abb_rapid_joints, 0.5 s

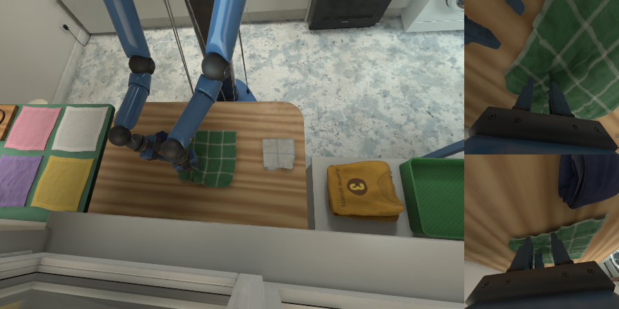R joints 1 18 80 28 -97 -86, 552 -124 195, 1 47 -88, -100 3 0, 36. L joints -24 38 49 0 -87 55, 597 -19 174, 0 0 -100, -51 86 0, 32. Torso joints 673. Base. Camera 812 276 1028, -31 -14 -94, -8 99 -12
T_ROB_R: MoveAbsJ [1.5,18.4,80.0,28.1,-97.4,-85.6], vmax, fine, tool0;
T_ROB_R: g_MoveTo 36.5;
T_ROB_L: MoveAbsJ [-24.4,38.0,48.9,0.2,-86.8,55.2], vmax, fine, tool0;
T_ROB_L: g_MoveTo 31.9;
Set_torso [672.6];
Set_base [0.0,0.0,0.0];

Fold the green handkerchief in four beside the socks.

T_ROB_R: MoveAbsJ [-0.1,17.9,81.2,25.5,-97.5,-84.3], vmax, fine, tool0;
T_ROB_L: MoveAbsJ [-22.4,33.2,58.5,0.2,-91.8,33.8], vmax, fine, tool0;
T_ROB_L: g_MoveTo 31.6;
Set_base [0.1,0.2,0.0];
